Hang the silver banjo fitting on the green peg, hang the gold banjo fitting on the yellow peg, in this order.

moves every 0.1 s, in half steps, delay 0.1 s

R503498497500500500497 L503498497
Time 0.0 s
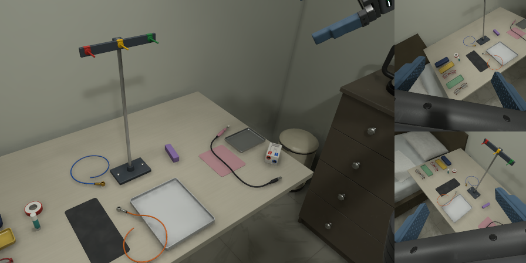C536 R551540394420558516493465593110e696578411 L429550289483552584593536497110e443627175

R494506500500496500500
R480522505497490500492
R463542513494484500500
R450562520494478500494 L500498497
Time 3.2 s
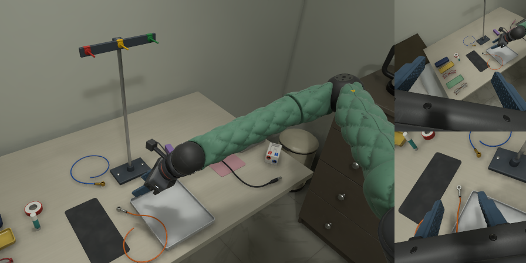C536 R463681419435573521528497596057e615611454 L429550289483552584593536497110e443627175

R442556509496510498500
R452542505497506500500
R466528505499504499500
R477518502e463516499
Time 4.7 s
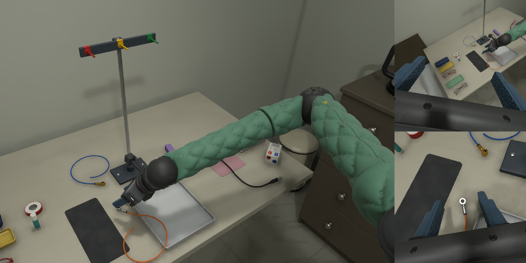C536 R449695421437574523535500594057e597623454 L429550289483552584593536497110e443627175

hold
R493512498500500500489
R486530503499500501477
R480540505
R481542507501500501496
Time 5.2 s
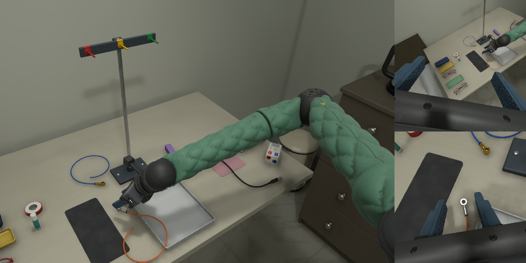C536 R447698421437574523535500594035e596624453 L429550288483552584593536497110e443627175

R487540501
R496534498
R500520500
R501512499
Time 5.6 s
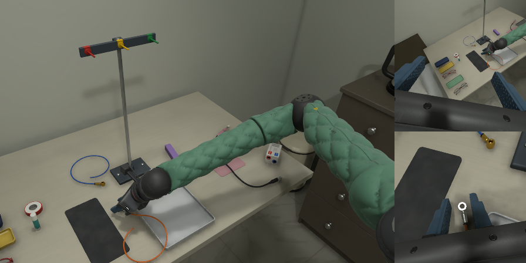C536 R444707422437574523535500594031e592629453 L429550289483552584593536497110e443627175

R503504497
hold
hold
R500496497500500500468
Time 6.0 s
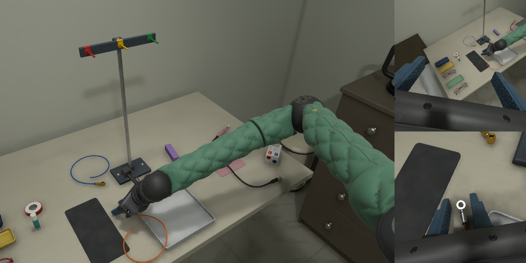C536 R444710422437574523535500594031e592629452 L429550288483552584593536497110e443627175

hold
hold
hold
hold
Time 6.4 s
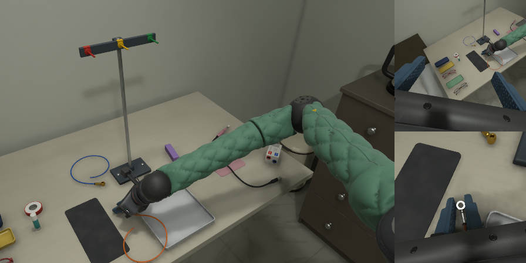C536 R444710422437574523535500594015e592630452 L429550289483552584593536497110e443627175

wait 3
R501474499501498501500
R503450500503498503500
R507424504503496503500
R511410512503490503500
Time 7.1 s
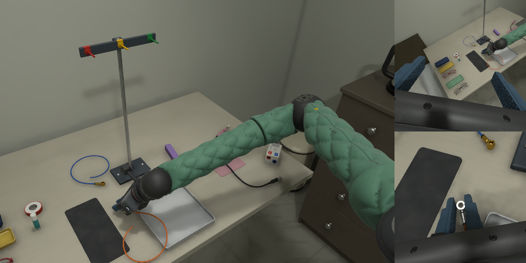C536 R444705422436573523534500594015e593628453 L429550289483552584593536497110e443627175

R521404522503482503500
R529408530501476501500
R539408540500468500500
R546414545499464501500
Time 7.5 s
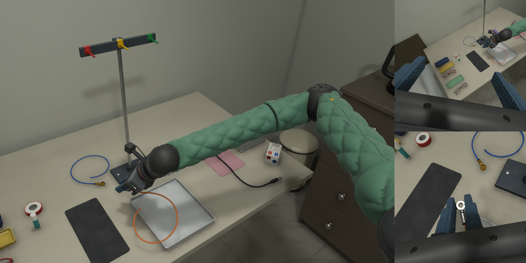C536 R448686427432572517522498597015e604618454 L429550289483552584593536497110e443627175

R551414551500464503500
R553414549501464504500
R554416548503466506500
R557420548504468510500
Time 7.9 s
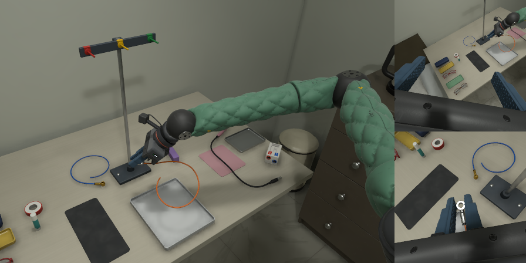C536 R458669437429571499497498600015e621607453 L429550289483552584593536497110e443627175

R560422545504470516500e564474486 L502498496
R564422547505472520500
R567428544506478527500
R568438540506484533500
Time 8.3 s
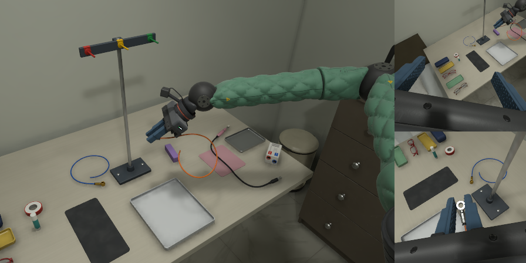C536 R471653448424563485476493597015e638599449 L429550288483552584593536497110e443627175

R563452531508492534500
R559460527509498536500
R545470518508502534500
R535472514506506530500
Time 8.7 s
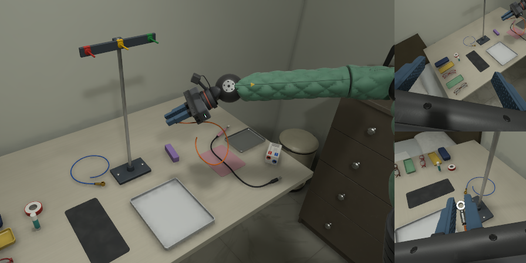C536 R484642456412544483472481594015e656597442 L429550288483552584593536497110e443627175

R527472510508508526500
R522468509509508524500
R518464507509510527500
R517458506511512529500
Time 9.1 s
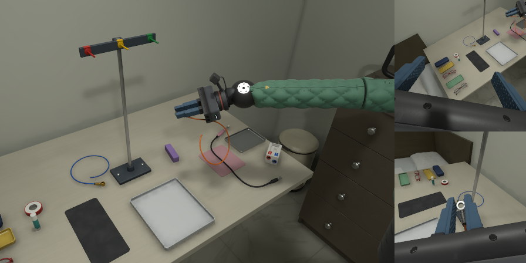C536 R490637459404527489482471594015e666606438 L429550289483552584593536497110e443627175

R513454505512514527500
R510448507512516527500
R503440506514518529500
R500436506515522530500
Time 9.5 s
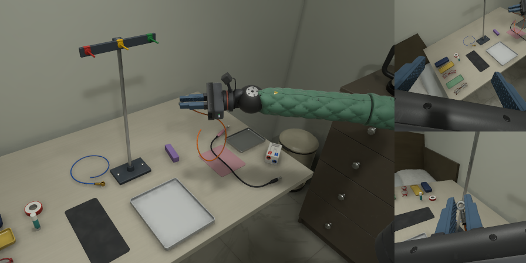C536 R493628461400507501498462592015e671620434 L429550288483552584593536497110e443627175

R497436503516522529500
R494432500516522526500
R492430500518524524500
R487428498518526524500
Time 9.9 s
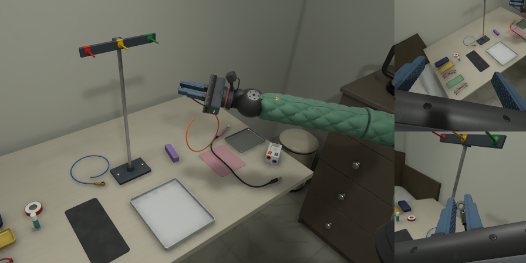C536 R492615463402486516521453586015e670634432 L429550288483552584593536497110e443627175

R486428500518526524500
R484428498518526522500e448506527
R482426495519526520500e444494531
R482428495518526519500e441480534
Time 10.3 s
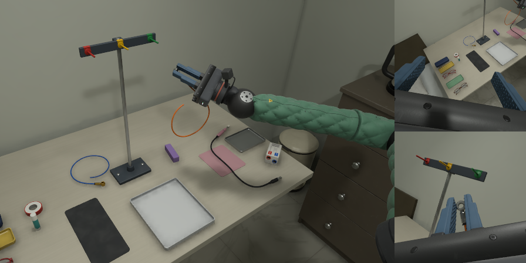C536 R488600463411467531545448573015e662637436 L429550288483552584593536497110e443627175

R480428494517524517500e440470535
R483438494515522516500e443468533
R487450495512520513500
R492462494510514510500
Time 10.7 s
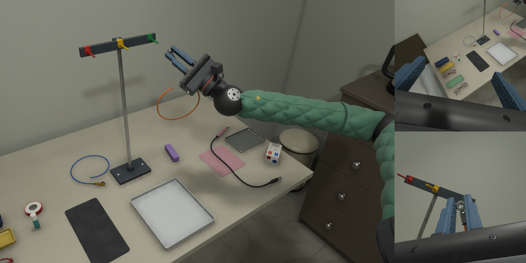C536 R484587462422452541562447557015e651633442 L429550289483552584593536497110e443627175

R496472496507510504500
R500482497506506503500
R500490497501502501500 L503496497
hold
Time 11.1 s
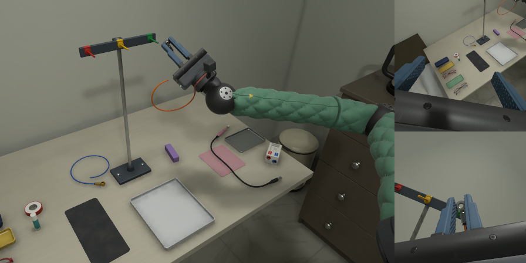C536 R482581462428446544569447548015e647629444 L429550288483552584593536497110e443627175

R502496496
hold
hold
R491502505503500503500
R483508514e476466515
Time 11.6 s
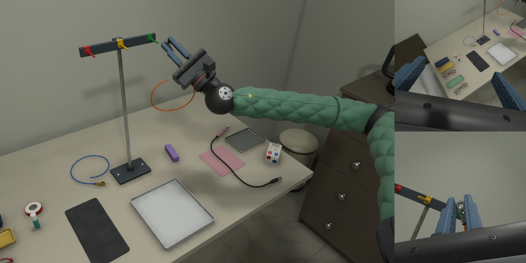C536 R482581462428446544569447549015e646629444 L429550289483552584593536497110e443627175

R478512518506498503500e471460516
R481510518
R487502515503500503500
R490496513
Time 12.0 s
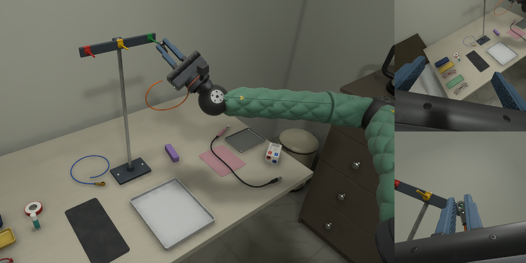C536 R478584466429443542570447548015e643624446 L429551289483552584593536497110e443627175

R490496510e477474511
R493498510e481472509
R491498511
R490496513
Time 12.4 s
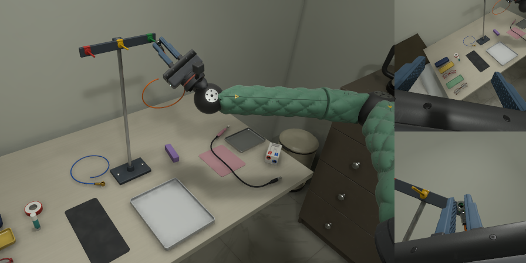C536 R475584469429443542571447547015e641620448 L429550289483552584593536497110e443627175

R487496518
R485498522
R487498518
R490498513
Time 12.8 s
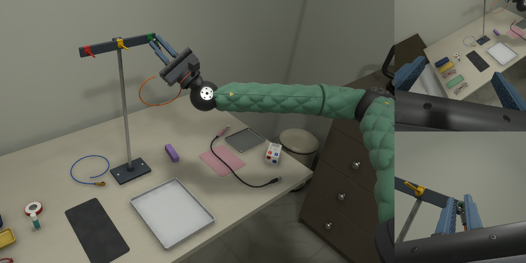C536 R472585473429443542571447547015e637618449 L429550289483552584593536497110e443627175

hold
hold
hold
hold
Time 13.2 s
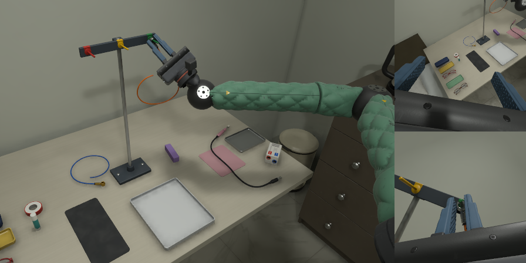C536 R470585475429443542571447547015e636617449 L429550289483552584593536497110e443627175

hold
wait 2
R502494496500500500521
hold
hold
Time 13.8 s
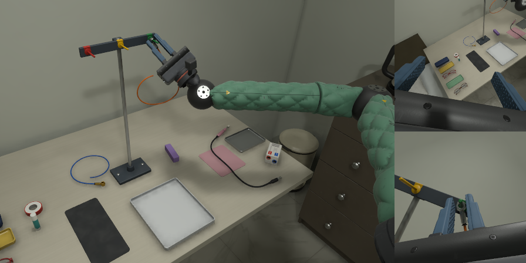C536 R470585475429443542571447547029e636617449 L429550289483552584593536497110e443627175

hold
R509498489
R525502474
R542508457
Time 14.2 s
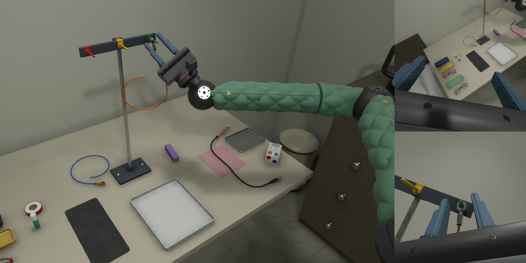C536 R471585474429443542571447547036e636617449 L429550289483552584593536497110e443627175

R556512446
R555512445e540528484
R549514450e534528484
R538512461
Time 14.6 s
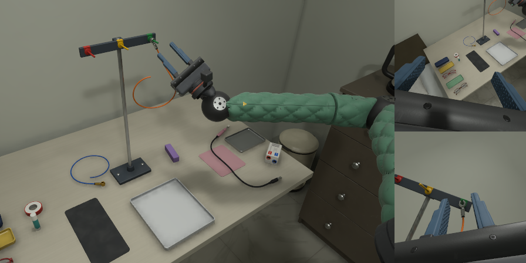C536 R482589464429443542571447547036e646623445 L429550288483552584593536497110e443627175

R526504475
R515502483
hold
hold
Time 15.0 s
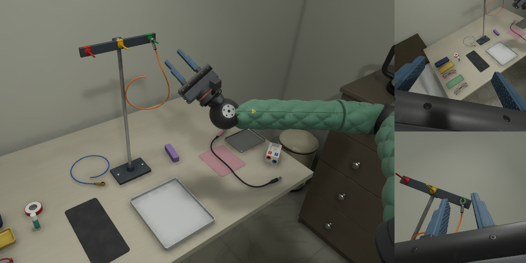C536 R487591459429443542571447547036e652626443 L429550289483552584593536497110e443627175

hold
hold
R503496497
hold
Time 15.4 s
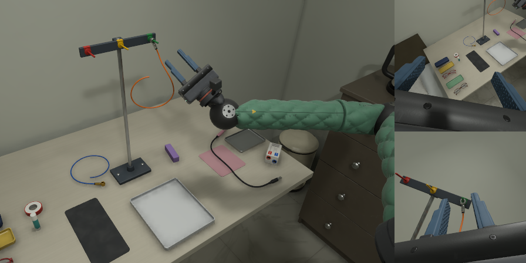C536 R487590459429443542571447547036e652626443 L429550289483552584593536497110e443627175

hold
hold
hold
hold
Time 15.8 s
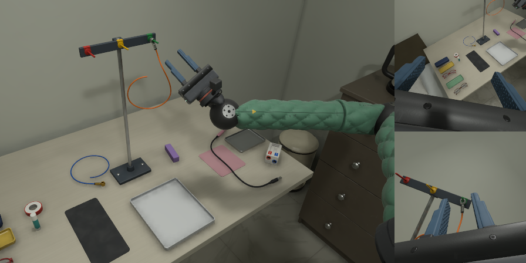C536 R487591459429443542571447547036e652627443 L429550289483552584593536497110e443627175

hold
hold
hold
R492514494494498494500
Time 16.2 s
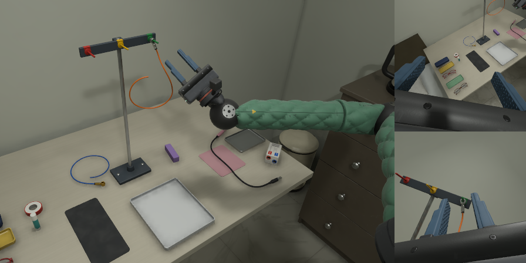C536 R487591459429443542571447547036e652627443 L429550289483552584593536497110e443627175

R478538491487498490504
R462562486481496485500
R451580486475496482506e453470523
R445592483471494481500e446470524
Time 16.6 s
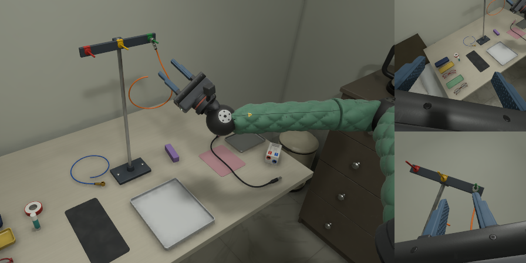C536 R481601457424454546565447555042e649624444 L429550289483552584593536497110e443627175

R445592483471494481503e440468524
R447594485469496480500e434466524
R448596483468496481500
R448594483468494481500
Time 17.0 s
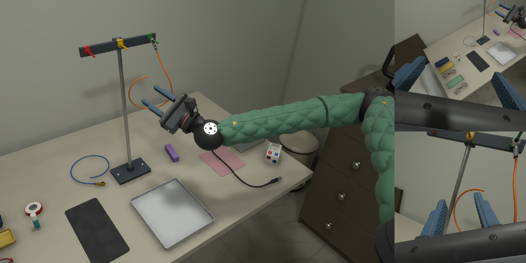C536 R469622455417476551556452568045e639618448 L429550289483552584593536497110e443627175

R448596483467494479504
R451594486468496481500
R452594485468496481503
R455590488468494481500
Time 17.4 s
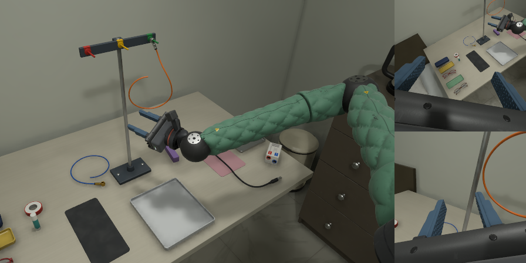C536 R457643452414499551547463580052e625611452 L429550289483552584593536497110e443627175

R456590486466494482500
R455592488465496481500e416472508
R455590491468496481503e411470505
R452588490469496480500e408480505
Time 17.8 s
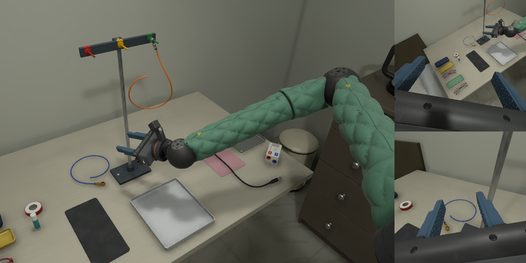C536 R447664450413523544540479589055e612606454 L429550289483552584593536497110e443627175

R453586492471498478500e414496502
R453584492471500478500e414510500 Le498506510
R455576493474502481500e415506498
R459564495478504483500e415500495
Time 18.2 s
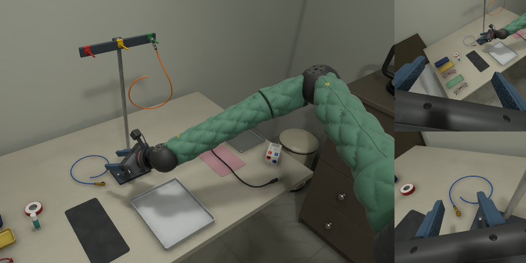C536 R436683449418544536537492593055e596605455 L428550289483552584593535497110e443627175

R466548496483504485500e425502494
R476534495487502490500e442506494
R485518495493500493500e458508496
R496508498
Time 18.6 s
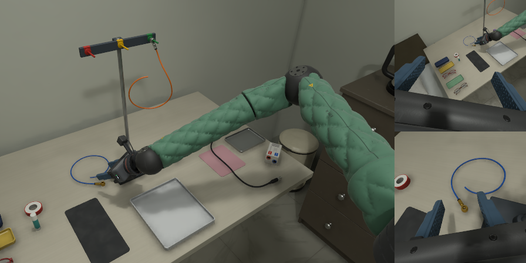C536 R430694448423556532538500592055e584606454 L429551289483552584593536497110e443627175

hold
R501494499
hold
hold
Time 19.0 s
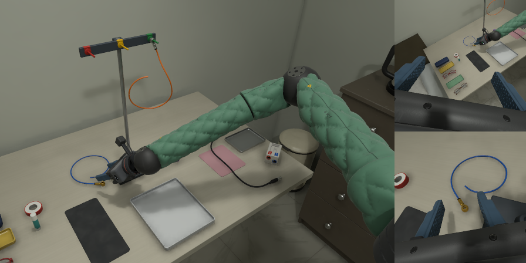C536 R429694448424557532538500592055e583606454 L429550289483552584593536497110e443627175

hold
R501496499
hold
hold
R501496499
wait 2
R496512501500502500491
R490530504499502501479
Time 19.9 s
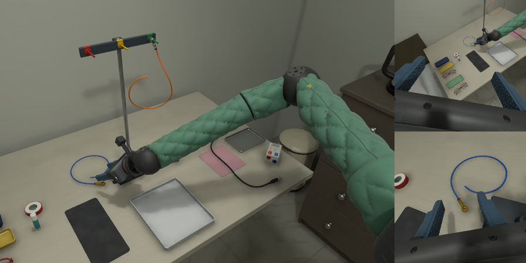C536 R429695448424557532538500592055e582606454 L429550289483552584593536497110e443627175

R486542505
R486544505500500500492
R490538504
R496530501
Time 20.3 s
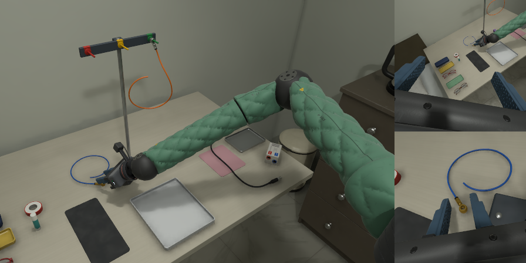C536 R426703450424557532539500592032e577609453 L429550289483552584593536497110e443627175

R501520499
R502512496
R501504499
hold
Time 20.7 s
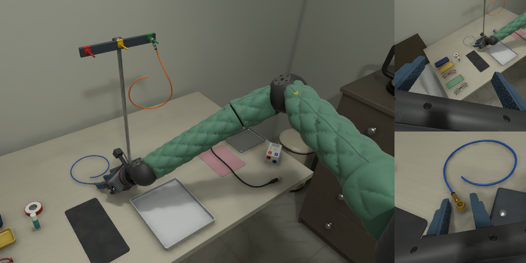C536 R425709450424557532539500592032e574612452 L429550289483552584593536497110e443627175

R500496497
R502496496500500500468
hold
hold
